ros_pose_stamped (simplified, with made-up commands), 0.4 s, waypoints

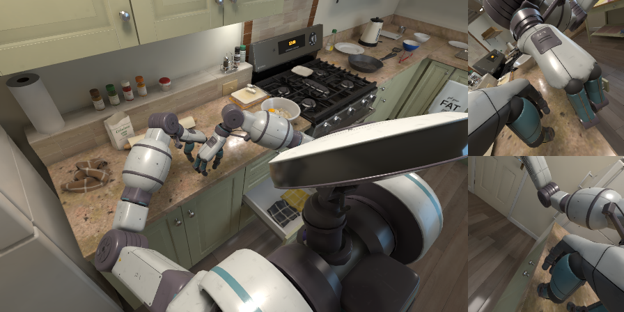R 616 -87 1014, 8 1 -100, -3 100 1, 32, tips 22 32 153, 30 84 154, 5 84 154. L 711 -84 1014, 1 0 -100, -2 100 0, 32, tips 21 -32 153, 30 -84 155, 6 -83 155. Base. Camera 20 293 1796, 54 -46 -71, -62 -79 4
right_pose: {position: {x: 0.6161, y: -0.0865, z: 1.0138}, orientation: {x: -0.012, y: 0.999, z: 0.006, w: 0.040}}
right_gripper: {position: 0.0317}
right_thumb: {thumb_x: 0.0215, thumb_y: 0.0318, thumb_z: 0.1532}
right_index: {index_x: 0.0297, index_y: 0.0838, index_z: 0.1544}
right_middle: {middle_x: 0.0054, middle_y: 0.0839, middle_z: 0.1543}
left_pose: {position: {x: 0.7105, y: -0.0837, z: 1.0136}, orientation: {x: -0.009, y: 1.000, z: 0.001, w: 0.003}}
left_gripper: {position: 0.0315}
left_thumb: {thumb_x: 0.0212, thumb_y: -0.0318, thumb_z: 0.1533}
left_index: {index_x: 0.0296, index_y: -0.0839, index_z: 0.1548}
left_middle: {middle_x: 0.0057, middle_y: -0.0835, middle_z: 0.1547}
base: {forward: 0.0000, left: 0.0000, turn_left: 0.000}

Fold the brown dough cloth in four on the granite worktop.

right_pose: {position: {x: 0.6159, y: -0.0874, z: 1.0139}, orientation: {x: -0.012, y: 0.999, z: 0.007, w: 0.040}}
right_gripper: {position: 0.0314}
right_thumb: {thumb_x: 0.0215, thumb_y: 0.0319, thumb_z: 0.1532}
right_index: {index_x: 0.0297, index_y: 0.0836, index_z: 0.1544}
right_middle: {middle_x: 0.0059, middle_y: 0.0846, middle_z: 0.1542}
left_pose: {position: {x: 0.7103, y: -0.0846, z: 1.0137}, orientation: {x: -0.009, y: 1.000, z: 0.002, w: 0.003}}
left_gripper: {position: 0.0318}
left_thumb: {thumb_x: 0.0213, thumb_y: -0.0313, thumb_z: 0.1534}
left_index: {index_x: 0.0295, index_y: -0.0845, index_z: 0.1544}
left_middle: {middle_x: 0.0057, middle_y: -0.0834, middle_z: 0.1547}
base: {forward: 0.0093, left: 0.0272, turn_left: 0.001}
